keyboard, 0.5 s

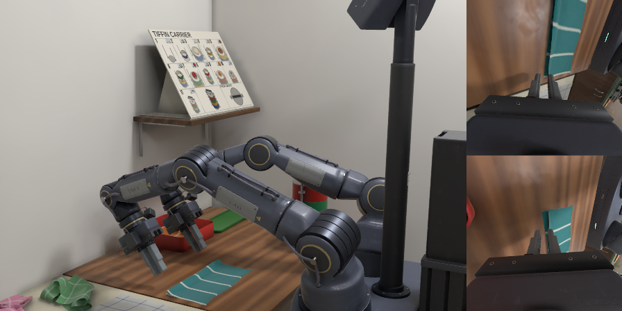R -94 572 1637, 52 81 -29, 71 -59 -39, 14. L -189 572 1466, 51 81 -29, 71 -59 -39, 14. Base. Camera 625, 0 18 98, 100 -1 0

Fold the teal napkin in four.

R> a3 r5 w1 j1 L> a2 r6 w1 i1 j1
